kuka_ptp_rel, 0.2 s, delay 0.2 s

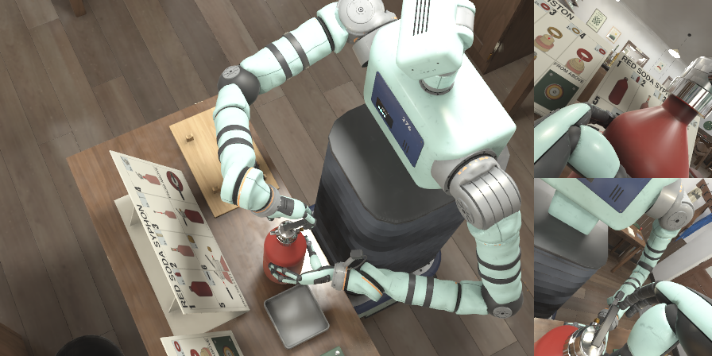R joints 82 16 -48 80 -114 121 75, 376 76 332, 1 -1 -100, -82 57 -1, 61, tips 12 2 104, 18 77 105, 4 76 106. L joints -6 35 -32 115 33 0 77, 376 92 147, 26 -96 -9, -97 -26 0, 81, tips 13 15 101, 18 -89 104, 4 -89 106. Torso joints 294. Base. Camera 661 491 1677, -19 -35 -91, -90 44 2

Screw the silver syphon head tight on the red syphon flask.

R: PTP_REL {A1 11.18, A2 -3.83, A3 -15.40, A4 -8.30, A5 2.38, A6 9.97, A7 -34.00}
R: GRIP(61.5)
L: GRIP(76.8)
